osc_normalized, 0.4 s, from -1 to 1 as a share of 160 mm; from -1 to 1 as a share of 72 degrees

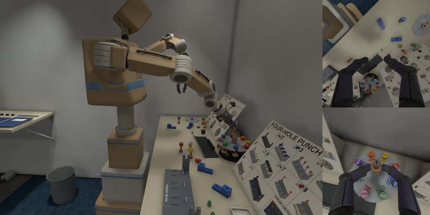R 631 -38 944, 67 20 -72, 28 -96 -1, 21, tips 0 -19 146, 0 19 147. L 342 256 1099, 0 -1 -100, 57 82 0, 36, tips 0 27 146, 0 -27 146. Base. Camera 283 -941 1291, -7 96 -26, 100 8 1

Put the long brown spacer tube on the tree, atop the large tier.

[-0.001, -0.004, -0.003, 0.000, 0.000, 0.000, 0.90, 0.000, 0.000, 0.000, 0.000, 0.008, 0.003, 0.038, 0.090, -0.073, -0.013, -0.022, 0.014, 0.32, 0.000, 0.024, -0.001, 0.000, -0.021, 0.000, 0.000, 0.000, 0.000]
